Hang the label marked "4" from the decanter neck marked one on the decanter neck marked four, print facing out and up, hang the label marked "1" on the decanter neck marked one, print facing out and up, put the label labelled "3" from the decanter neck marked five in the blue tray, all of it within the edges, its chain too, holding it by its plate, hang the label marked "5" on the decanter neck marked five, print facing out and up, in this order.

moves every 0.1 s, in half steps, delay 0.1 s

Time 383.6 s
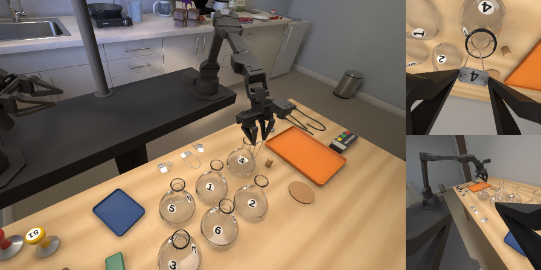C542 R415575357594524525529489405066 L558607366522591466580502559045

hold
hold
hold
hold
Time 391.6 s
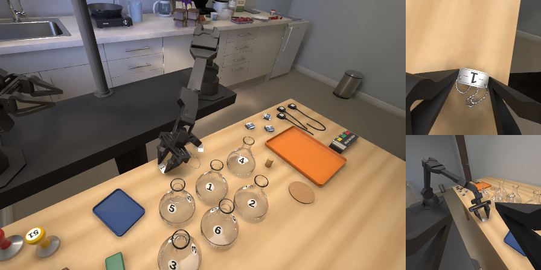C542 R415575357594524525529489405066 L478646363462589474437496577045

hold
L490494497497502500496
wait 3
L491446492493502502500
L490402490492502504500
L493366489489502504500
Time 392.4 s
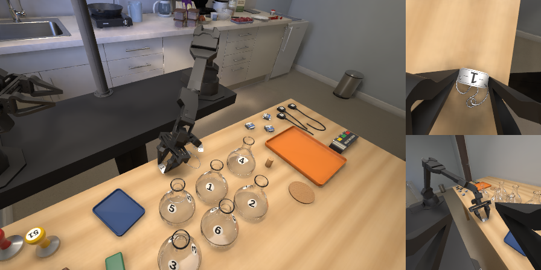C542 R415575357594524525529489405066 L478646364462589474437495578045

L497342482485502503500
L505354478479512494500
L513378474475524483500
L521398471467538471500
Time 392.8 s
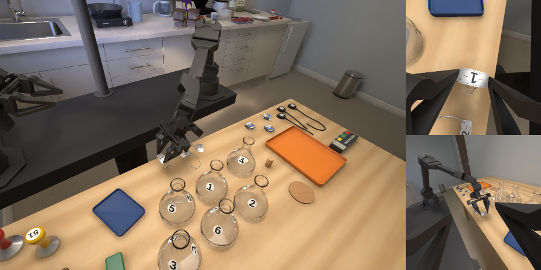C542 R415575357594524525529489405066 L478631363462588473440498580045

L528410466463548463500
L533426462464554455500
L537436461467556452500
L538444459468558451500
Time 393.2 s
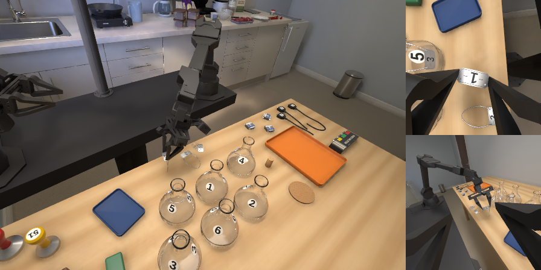C542 R415575357594524525529489405066 L483624360473591469466521592044

L540450460474558450500
L541452459476558450500
L541454459479558447500
L541450459480558448500
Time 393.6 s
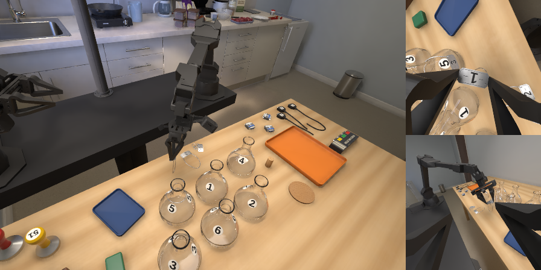C542 R415575357594524525529489405066 L490619354488592464506537593044

L538448459482558446500
L537448461484556446500
L539450462487556446500
L537452463491556444500
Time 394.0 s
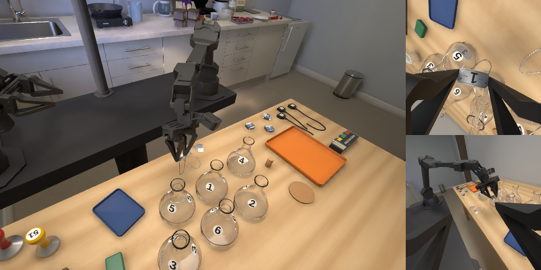C542 R415575357594524525529489405066 L497614349503591459547535581044

L540452463493554442500
L540454463494554444500
L540456460494550447500
L548456454495534462500
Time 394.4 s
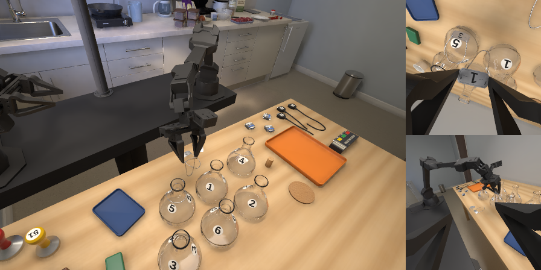C542 R415575357594524525529489405066 L503610344517587454579516559044

L558458444
L576462435495504493500
L591464435494500501500
L596458462492498501500
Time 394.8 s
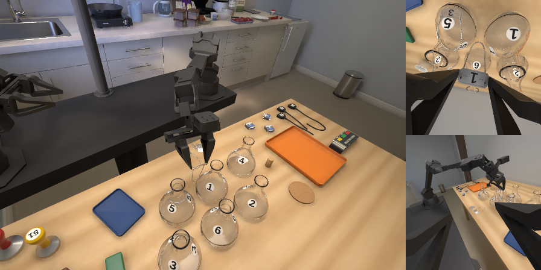C542 R415575357594524525529489405066 L511607335522585451587505548044

L589450492489498501500
L570450518487498500500
R503490500 L549446529
L527436524486500501500
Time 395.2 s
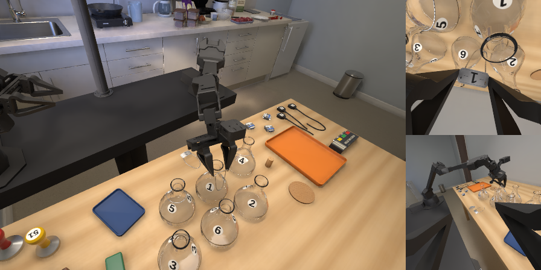C542 R415575357594524525529489405066 L525608334522585452587505550044

L513440513
hold
L502448501490500500500
hold
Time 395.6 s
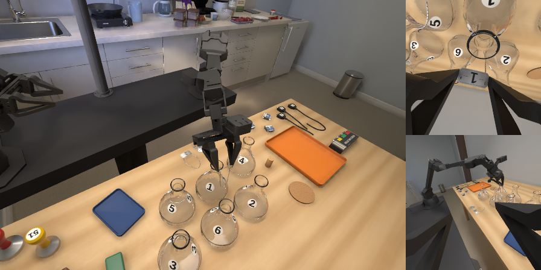C542 R415575357594524525528489405066 L528607336522584451587506550044

hold
hold
hold
hold
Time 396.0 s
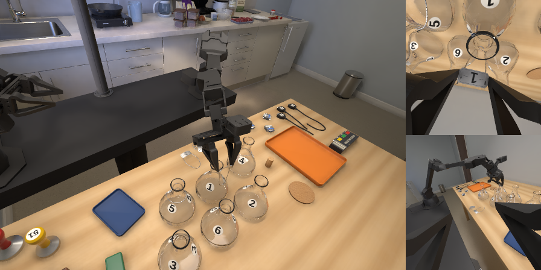C542 R415575357594524525528489405066 L528607336522584451587506549044

hold
hold
hold
hold
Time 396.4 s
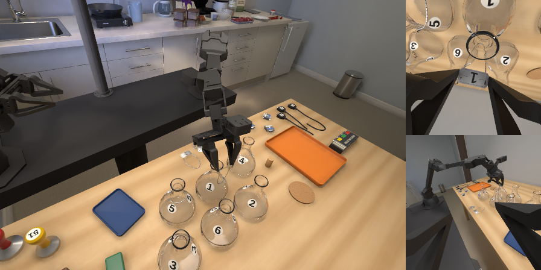C542 R415575357594524525528489405066 L528607336522584451587506549044

hold
hold
hold
hold
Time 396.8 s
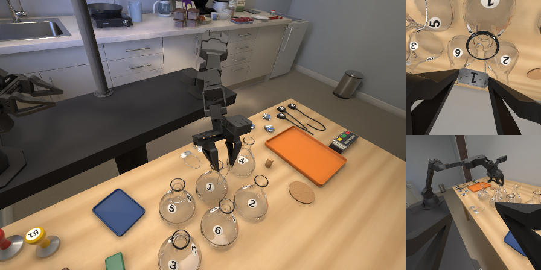C542 R415575357594524525528489405066 L528607336522584451587506549044

L494440511484502497500
L485438524483502496500
L473436540
L464440551488502498500
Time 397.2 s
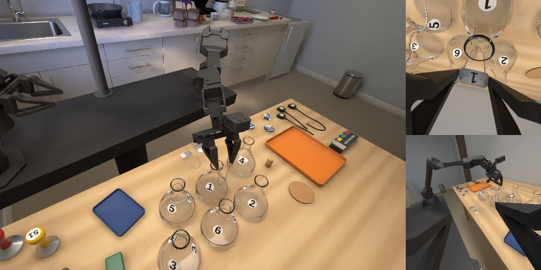C542 R415575357594524525528489405066 L527607339523583449587507550044

L458446558
L459454560494502501500
L463468555496500502500
L469492547499500504500
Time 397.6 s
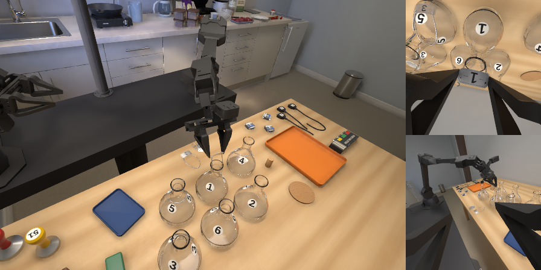C542 R415575357594524525528489405066 L521606348522583449587506549044

L478532531503496505500
L487566513507494508500
L493582502509492508500
L494596498509494508500
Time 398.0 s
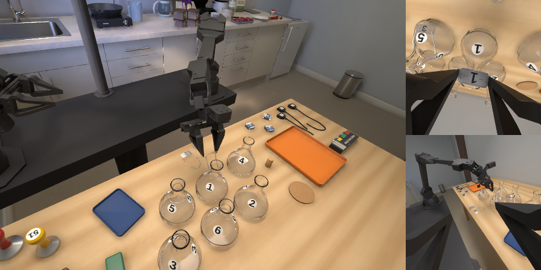C542 R415575357594524525528489405066 L518613353521586454585507552044

L498582499506496505500
L501562498503498503500
L501546498500498500500
L501536498
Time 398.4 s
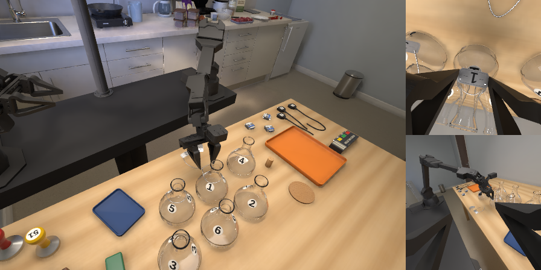C542 R415575357594524525528489405066 L517628353520589459584506554044

L500522497
hold
L497498497
hold
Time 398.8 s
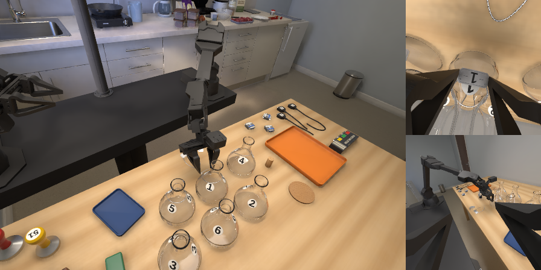C542 R415575357594524525528489405066 L517633354520589459584506555044

L497492497497500500512
hold
hold
hold
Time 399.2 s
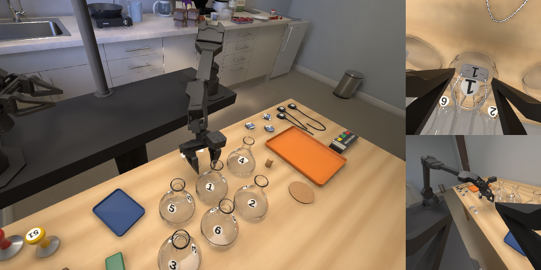C542 R415575357594524525528489405066 L517633354520589459583506555056

L495484496
L490456502494502501500
L485426509493500502500
L479398519492500504500
L475378524
L477386528490502502500
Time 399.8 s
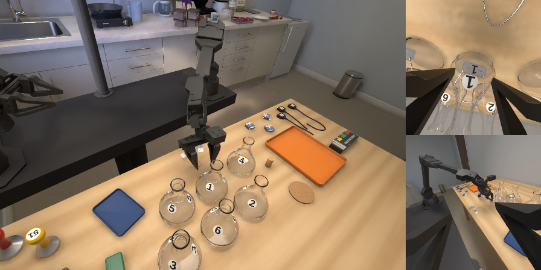C542 R415575357594524525528489405066 L516628356520589460583507555056

L480402528
L485424519
hold
L495456503
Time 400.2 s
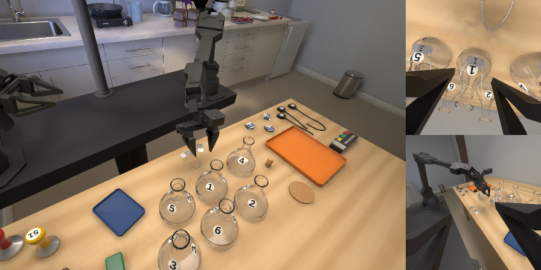C542 R415575357594524525528489405066 L513618360519589459583508555056

hold
R504492501498500499500 L496460502
R523502498482500500500 L491450514493504502500
R541514494463498504500 L486438530492506504500
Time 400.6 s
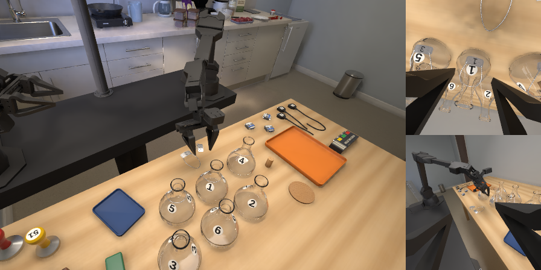C542 R415575357594525525529489405066 L513618361519589459583507555056

R553516494451496507500 L481428549492508504500
R556516494448496507500 L481426562493508502500
R555512493447494506500 L480428566494508501500
R551512495448492504500 L483434569494508501500
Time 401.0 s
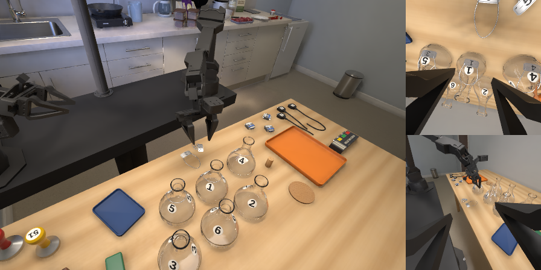C542 R422581356591537519531470410066 L511612369516590459585508552056

R548510495448492504500 L487440570496508499500
R544508497451492507497 L491444568496508499500
R551510495445490507500 L498444576496510499500
R559516491433486510500 L507442590496512499500
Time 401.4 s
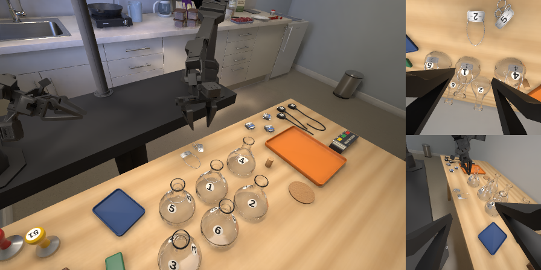C542 R429586355588546512537451421063 L509607380515590459587507548056

R570522487426482512500 L520442602496512499500
R574524488423480515500 L534448605494512501500
R577526488425478519500 L550458603494510501500
R578526489428478522500 L564464599494510501500
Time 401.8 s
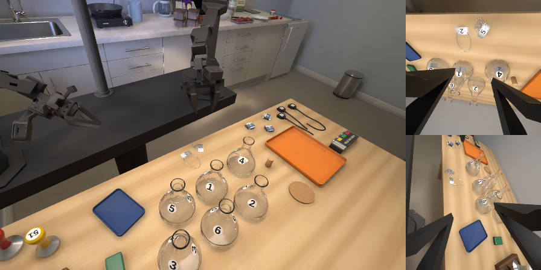C542 R439592353582558499549430448063 L512601396513590458591506541056

R578526489430476523500 L570470598494510501500
R578526489433476525497 L570474598496510499500
R577524491435476527500 L562476592496508499500
R579524492438476529500 L549478579496508499500
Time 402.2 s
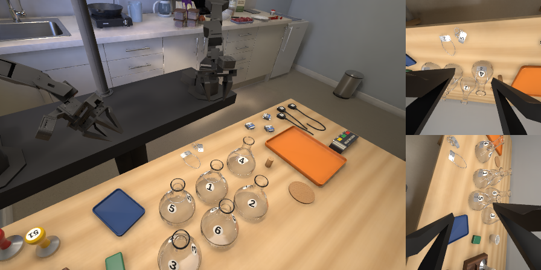C542 R450599350573567485566426486060 L524598412511590457594506535056

R576522492439476530500 L533482555
R575522494441476532500 L518486532
R572522491442476533500
R573524490443474536497
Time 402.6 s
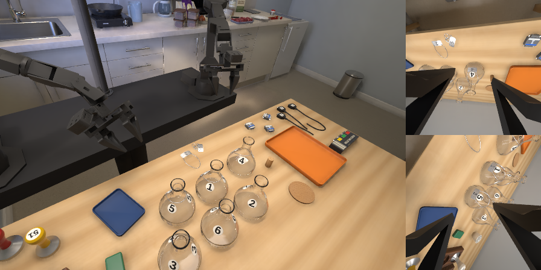C542 R461605348562573470579442521060 L529597420510589456595506532056

R574524488446474538500
R575522486447474540500
R571522488449476541500
R564522490450476542500
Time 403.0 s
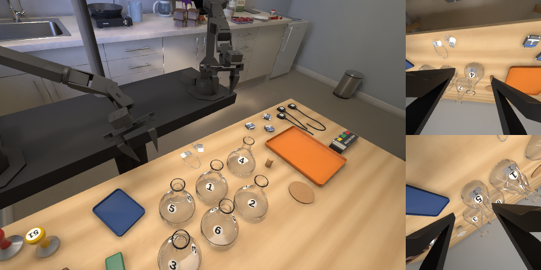C542 R472612346549575455584474548057 L529597420509590456595506532056

R560522487457480537500
R558522480467486528500
R551522472480492515500
R546522465
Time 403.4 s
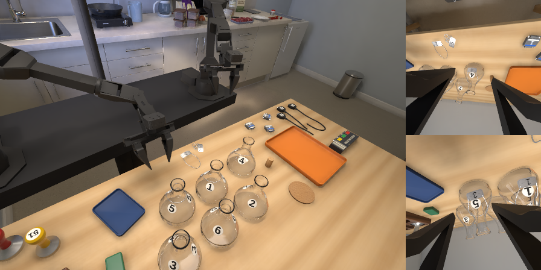C542 R481619344538573443580505560057 L529597421509590456595506532056

R535512467497500497500
R526500477
hold
hold
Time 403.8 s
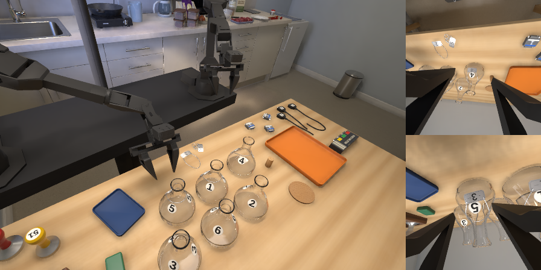C542 R484624339536573442579509560057 L529597421509590456595506532056

R513484500
R519502492
R527520483
R533534475502500494500
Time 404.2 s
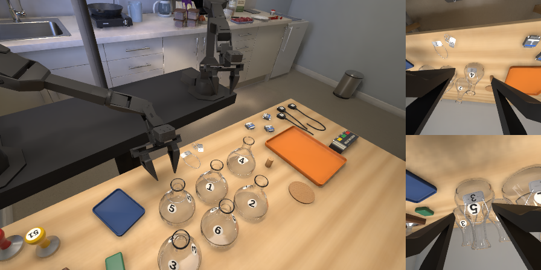C542 R485625339537573442579509561057 L529597421509590456595506532056

R535534469
R532526470
R530516473499500494496
R524502483
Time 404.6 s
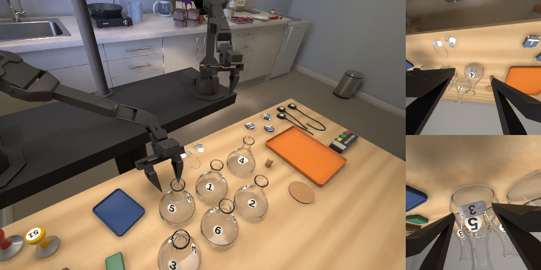C542 R488634334536573442579508560057 L529597421509590457595506532056

R520492491499498494496
hold
R514484499499498494496
hold
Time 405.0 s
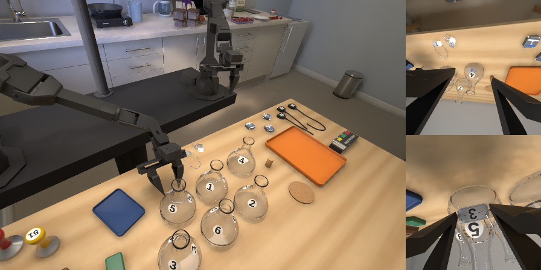C542 R490635333536573442579508561046 L529597421509590457595506532056

R513484497499500494496
hold
R511484499
R511484499501500496496
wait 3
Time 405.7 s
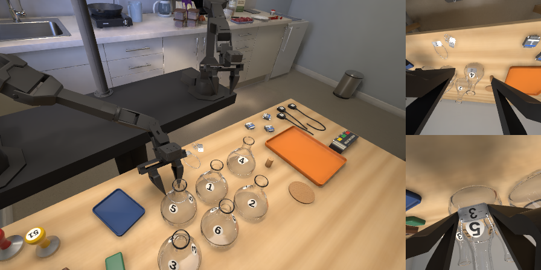C542 R490635333537573442579508561045 L529597421509590457595506532056

R510448500502498494500
R510412500505496494500
R504378501511488496505
R501348498517482495500
R501330496518476494500
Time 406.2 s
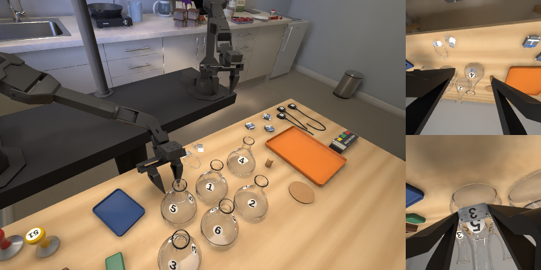C542 R489632333536575444577510563045 L529597421509590457595506532056

R502332488518476494500
R515362476517480495500
R533392462514486496500
R553422448509492495500
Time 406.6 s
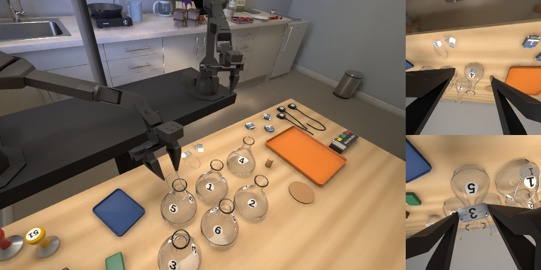C542 R489613333541580457566506575045 L529597421509590457595506532056

R562444437
R558472431
R544478427
R509472425501502493500
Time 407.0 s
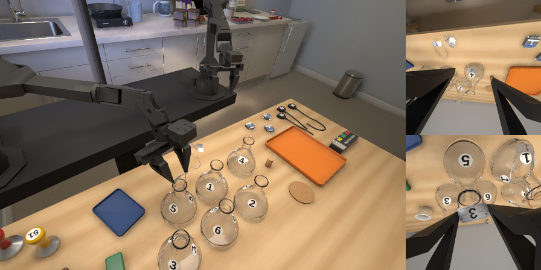C542 R497605324542582462563504578045 L529597421509590457595506532056

R467466429501500493500
R433468459504496495500
R410456494507490498500
R400462537510484503500
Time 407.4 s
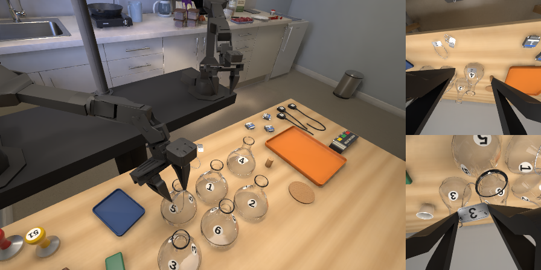C542 R494608313541583462563504578045 L529597421509590457595506532056

R394480561512482507500
R389500554511486506500
R385514533509492502500
R388524507506498499500
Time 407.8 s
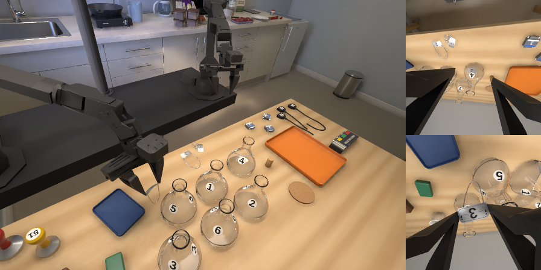C542 R477609319537588471556504583045 L529597421509590457595506532056

R395530490504502498500
R415524485503502497500
R435512485
R464496491501500496500
